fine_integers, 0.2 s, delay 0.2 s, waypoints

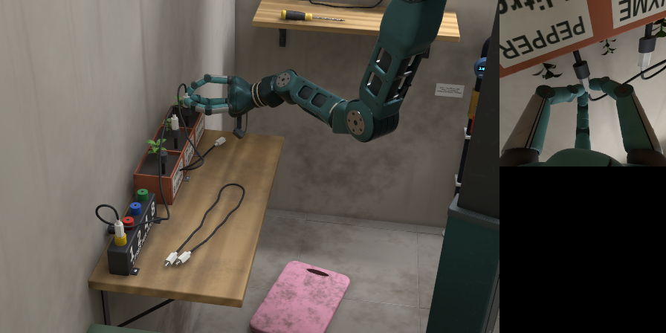R 609 -45 137, 82 57 5, -43 55 72, 4, tips 0 -5 147, 17 10 152, -6 3 149. Base. Camera -303 1299 955, 41 -74 -53, -87 -49 2
60929,-4499,13696,1584,16279,11172,420,0,-533,14661,1668,963,15230,-572,330,14911,0,0,0

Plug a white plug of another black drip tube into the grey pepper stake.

61003,-4441,11652,1561,16521,11111,3768,0,1713,12799,-2739,-1641,10948,2811,-1660,11214,-5,-1,0
